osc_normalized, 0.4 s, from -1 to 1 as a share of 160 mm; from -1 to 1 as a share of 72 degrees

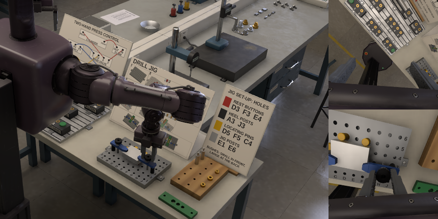R 358 -286 87, 0 0 -100, 21 -98 0, 29. L 368 249 454, 0 0 -100, 64 -77 0, 110. Base. Camera -858 -992 1274, 73 39 -57, 52 -85 8

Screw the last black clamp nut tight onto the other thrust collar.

[0.000, 0.000, 0.000, -0.002, -0.005, -0.668, 0.67, 0.000, 0.000, 0.000, 0.000, 0.000, 0.000, -1.00, 0.000, 0.000, 0.000]
